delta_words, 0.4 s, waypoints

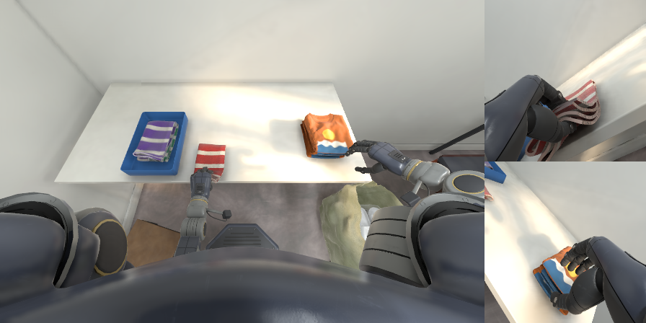R 386 490 263, -19 93 32, -46 -38 81, 45, tips 15 17 124, 21 77 126, 4 76 125, -12 76 122, -28 79 109. L -138 631 272, 0 76 65, 0 65 -76, 6, tips 15 -33 125, 22 -54 126, 4 -53 126, -13 -48 122, -27 -48 110. Base. Head 0 62. Camera 666, 0 88 47, 100 0 0

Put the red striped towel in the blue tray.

R right 0t500500500i500500500m500499500r500500500l500499500 L left 2 up 128 away 86 tipnear 16 close 6t503474490i498514494m501508496r500501499l500500500 B500500500
